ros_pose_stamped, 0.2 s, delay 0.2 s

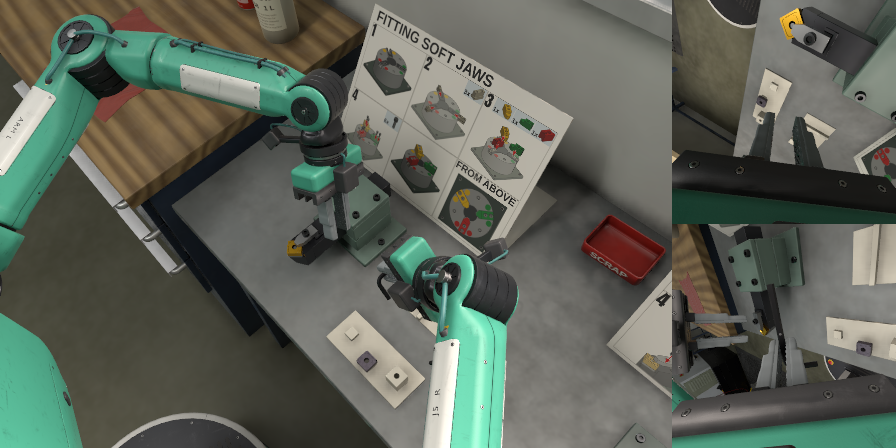R 643 -10 192, -18 69 -70, 17 -68 -71, 6. L 614 106 181, -19 -39 -90, 86 37 -35, 22. Base. Camera 485 -362 944, 14 52 -84, 88 -46 -13
right_pose: {position: {x: 0.6428, y: -0.0097, z: 0.1925}, orientation: {x: -0.916, y: -0.112, z: 0.052, w: 0.381}}
right_gripper: {position: 0.0063}
left_pose: {position: {x: 0.6144, y: 0.1057, z: 0.1813}, orientation: {x: 0.514, y: 0.828, z: -0.222, w: 0.022}}
left_gripper: {position: 0.0217}
base: {forward: 0.0000, left: 0.0000, turn_left: 0.000}

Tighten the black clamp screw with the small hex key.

right_pose: {position: {x: 0.6429, y: -0.0097, z: 0.1925}, orientation: {x: -0.916, y: -0.112, z: 0.052, w: 0.381}}
right_gripper: {position: 0.0000}
left_pose: {position: {x: 0.6360, y: 0.0764, z: 0.1969}, orientation: {x: 0.278, y: 0.910, z: -0.306, w: 0.035}}
base: {forward: 0.0000, left: 0.0001, turn_left: 0.000}
